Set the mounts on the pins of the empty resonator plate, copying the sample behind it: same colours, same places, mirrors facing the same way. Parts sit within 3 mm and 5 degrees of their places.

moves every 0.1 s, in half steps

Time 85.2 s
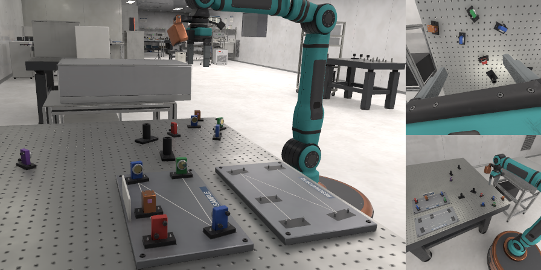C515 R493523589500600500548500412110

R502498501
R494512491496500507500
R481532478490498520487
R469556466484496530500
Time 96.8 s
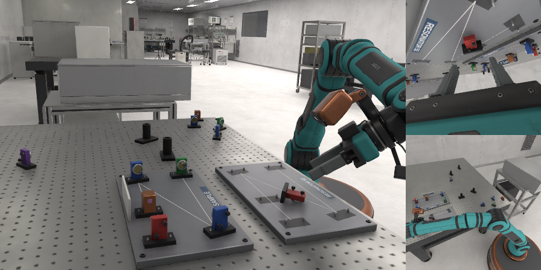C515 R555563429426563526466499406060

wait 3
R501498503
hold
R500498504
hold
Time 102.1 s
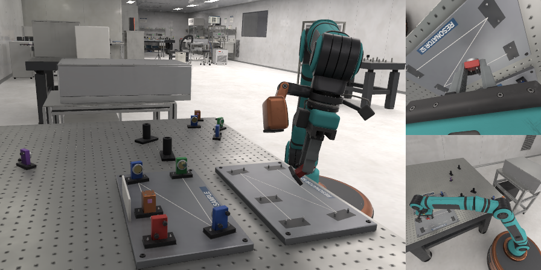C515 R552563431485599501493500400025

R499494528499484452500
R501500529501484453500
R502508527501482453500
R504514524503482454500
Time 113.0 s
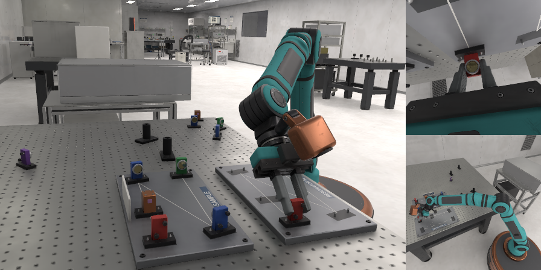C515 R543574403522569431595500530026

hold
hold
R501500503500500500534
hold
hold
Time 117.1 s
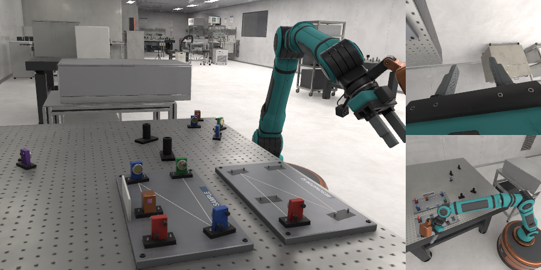C515 R606549440545570444578500563060

R483496532500502500500
R467498560500506500500
R448498595500508500500
R437496616500510500500
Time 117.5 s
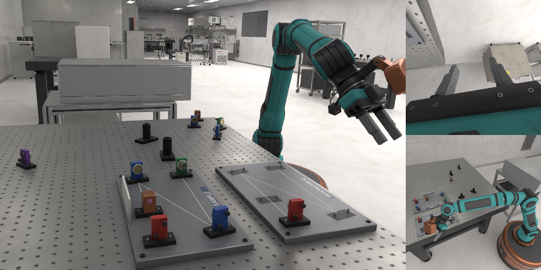C515 R603549445544570443579500562060

R430500626502510501500
R428500630502512501500
R426500629502512501500
R428500630502512501500
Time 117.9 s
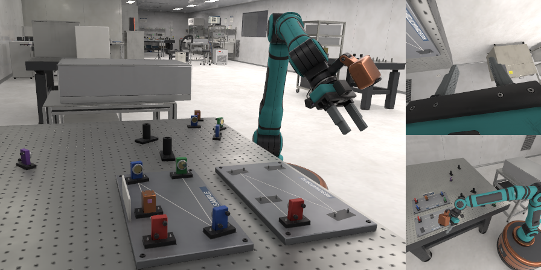C515 R590549467540569440583500556060

R427500631503512502500
R427500631503512502500
R427500631503512502500
R427500631502512501500
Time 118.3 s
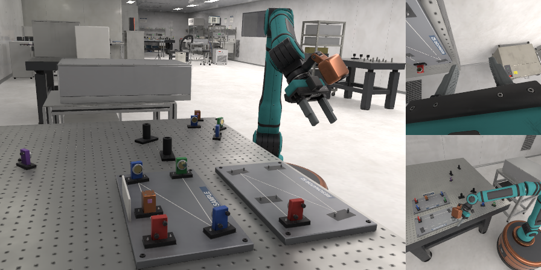C515 R578550489536570439586500550060

R427500631502512501500
R428500630502512501500
R426500629503512502500
R426500629503512502500
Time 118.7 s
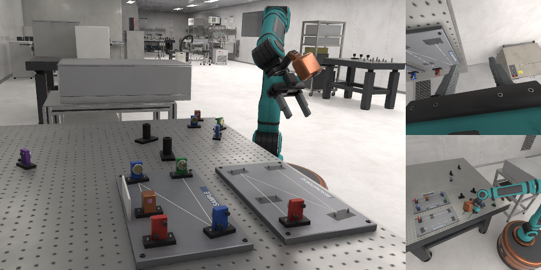C515 R566550510532571437590500544060

R427500631503510502500
R427500631502510501500
R427500631502512501500
R425500630502512501500
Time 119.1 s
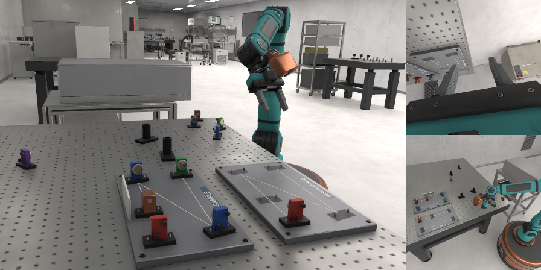C515 R554551531527571435592500539060

R425500630502512501500
R425500630503512502500
R428502630503512502500
R428502630503512502500
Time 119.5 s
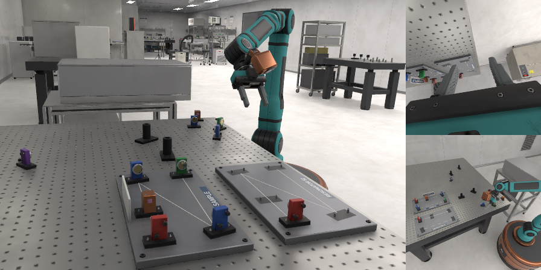C515 R542551552523572434595500532060

R428500630502512501500
R426500629502512501500
R426500629502512501500
R426500629503512502500
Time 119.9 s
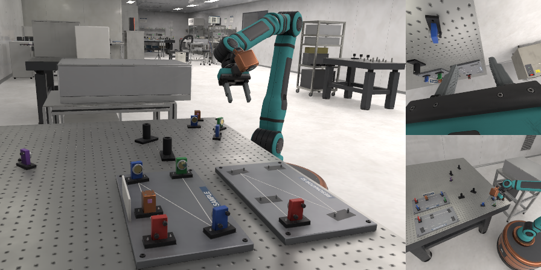C515 R531552571519572433596500527060

R425502630503512502500
R425500630503512502500
R425502630504512500500
R428502630504512500500
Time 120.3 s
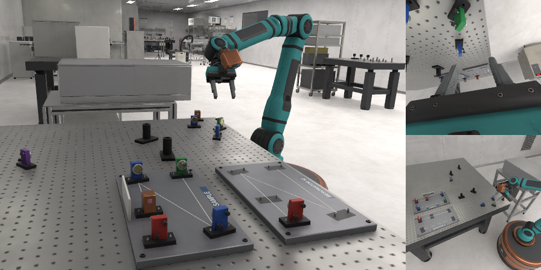C515 R519552592514572432598500521060

R426504629504512500500
R428508630502512501500
R426514629502512501500
R427522627502512501500
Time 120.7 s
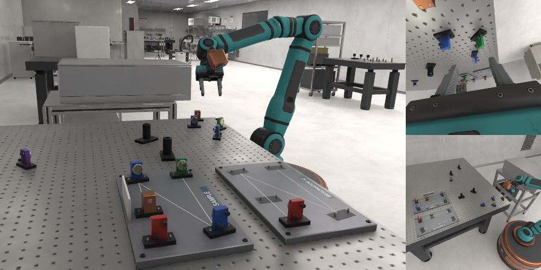C515 R506554616509573432599500513060

R431536622504512500500
R438550610504512500500
R452562583504510500500
R468564555503508502500
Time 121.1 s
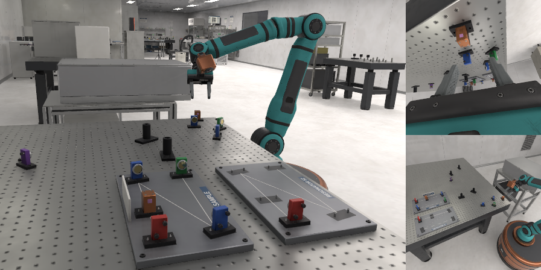C515 R496561634505573432600500507060

R484546530
R494524513
hold
hold
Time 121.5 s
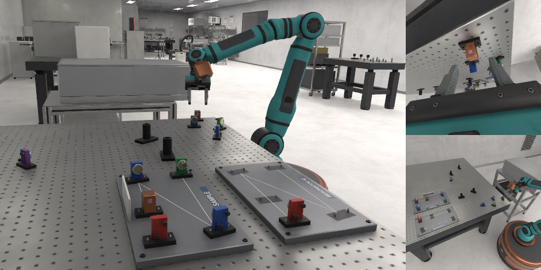C515 R493567637503574433600500505060

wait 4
R500500500
hold
hold
R502498501
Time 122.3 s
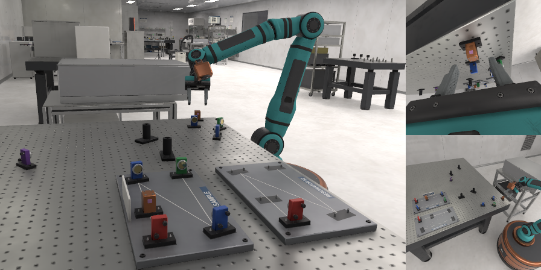C515 R493567637503574433600500505060

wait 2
R502506489500498500500
R501514479500496500500
R502526466500494500500
R503532462498492499500
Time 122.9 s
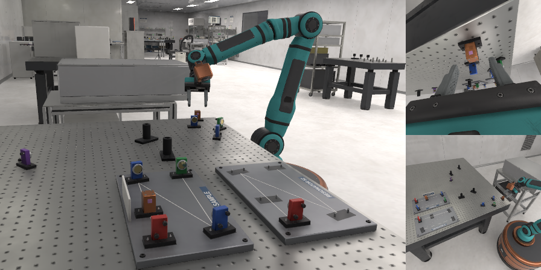C515 R493569635504574433600500506060

R502538466498492499500
R503538473500492500500
R504534486500494500500
R503528492500496500500
